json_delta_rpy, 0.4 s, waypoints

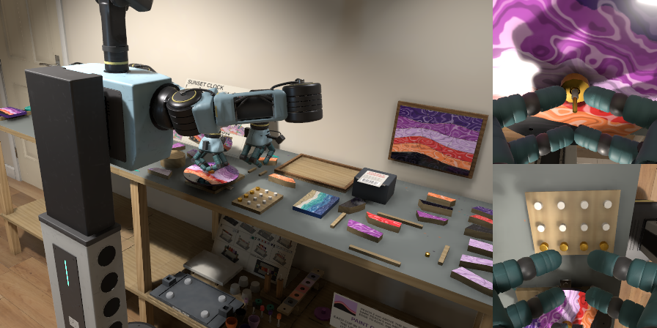R 396 -238 126, 0 0 -100, -100 0 0, 19, tips 19 -18 110, 19 17 109, -19 17 109, -19 -17 109. L 397 -32 45, -17 -3 -98, 13 -99 0, 12, tips 19 14 109, 19 -14 109, -19 -8 105, -19 7 106. Base. Camera -676 -919 649, 77 52 -38, 57 -82 4

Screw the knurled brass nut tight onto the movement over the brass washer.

{"right": {"position": {"x": -0.2, "y": 0.2, "z": 0.1}, "rotation": {"roll": -0.1, "pitch": 0.0, "yaw": 0.0}, "thumb": {"thumb_x": 0.0, "thumb_y": -0.7, "thumb_z": 0.0}, "index": {"index_x": 0.0, "index_y": 0.6, "index_z": -0.1}, "middle": {"middle_x": 0.0, "middle_y": -0.2, "middle_z": 0.0}, "ring": {"ring_x": 0.0, "ring_y": -0.1, "ring_z": -0.2}}, "left": {"position": {"x": 6.9, "y": 20.1, "z": -1.7}, "rotation": {"roll": 0.0, "pitch": -0.1, "yaw": -60.9}, "grip": 0.00, "thumb": {"thumb_x": 0.0, "thumb_y": -5.4, "thumb_z": -3.1}, "index": {"index_x": 0.0, "index_y": 7.2, "index_z": -4.1}, "middle": {"middle_x": 0.0, "middle_y": 0.7, "middle_z": -1.0}, "ring": {"ring_x": 0.0, "ring_y": -0.5, "ring_z": -0.6}}, "base": {"forward": 0.0, "left": -0.1, "turn_left": 0.0}}
